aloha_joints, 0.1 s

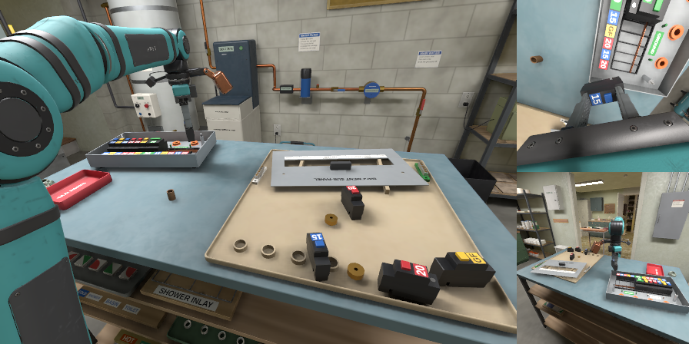R joints -35 9 80 0 91 68, 629 396 1046, 0 -1 -100, 54 84 -1, 44. Base. Camera 191 -280 1268, 66 57 -49, 63 -78 -6
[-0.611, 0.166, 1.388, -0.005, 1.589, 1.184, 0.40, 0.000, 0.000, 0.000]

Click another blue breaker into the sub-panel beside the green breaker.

[-0.693, 0.225, 1.313, -0.001, 1.602, 1.468, 0.31, 0.000, 0.000, 0.000]
